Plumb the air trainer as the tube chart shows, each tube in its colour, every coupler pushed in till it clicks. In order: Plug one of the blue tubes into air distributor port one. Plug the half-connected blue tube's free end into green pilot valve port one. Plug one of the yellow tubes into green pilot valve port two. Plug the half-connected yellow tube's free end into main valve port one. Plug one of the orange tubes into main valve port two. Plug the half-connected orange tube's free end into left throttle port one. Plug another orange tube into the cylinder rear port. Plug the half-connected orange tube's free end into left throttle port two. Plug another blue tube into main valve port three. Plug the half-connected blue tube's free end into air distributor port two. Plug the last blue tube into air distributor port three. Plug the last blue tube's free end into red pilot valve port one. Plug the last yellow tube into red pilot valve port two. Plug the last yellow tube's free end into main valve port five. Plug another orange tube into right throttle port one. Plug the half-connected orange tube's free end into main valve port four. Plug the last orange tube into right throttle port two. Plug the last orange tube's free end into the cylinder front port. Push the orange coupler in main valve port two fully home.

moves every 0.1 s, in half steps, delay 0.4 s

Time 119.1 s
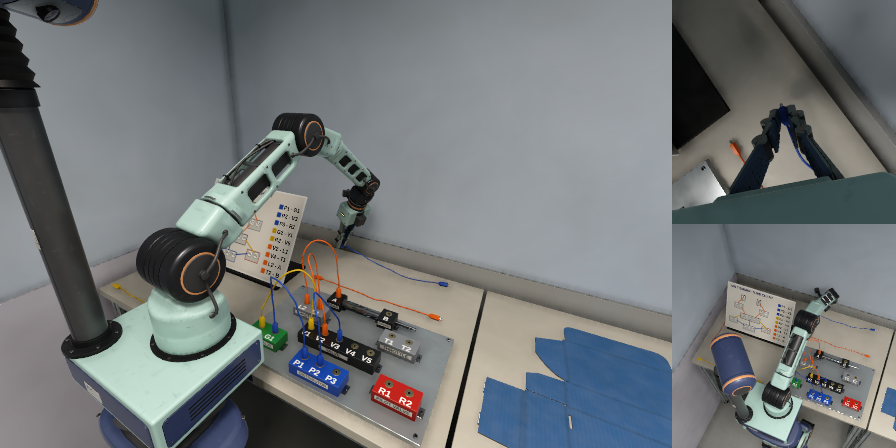C523 R507629514482595525582500557014e473521435

R569480430449520478500
R591490429458512482500
R600496424468510488500
R584502408474518494500
R557502388478526494500
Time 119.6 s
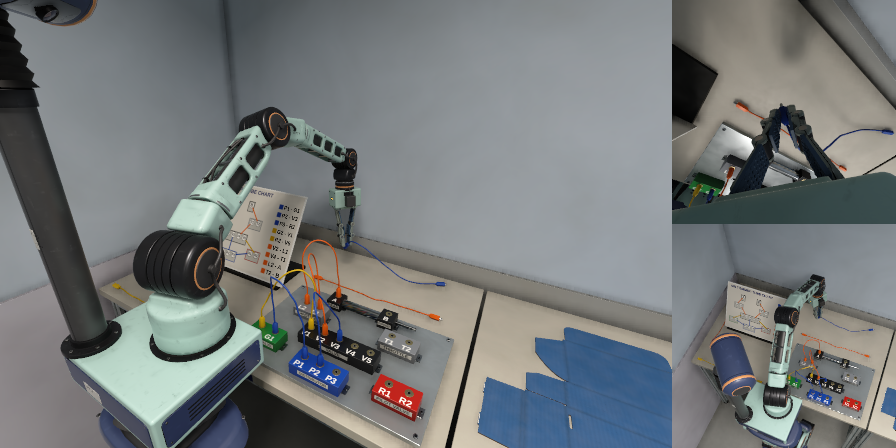C523 R516621498508597479593500536014e460527445

R527500375481536495500
R500498372483542498500
R484500372484544500500
R473500373484546500500
R464498373485548502500
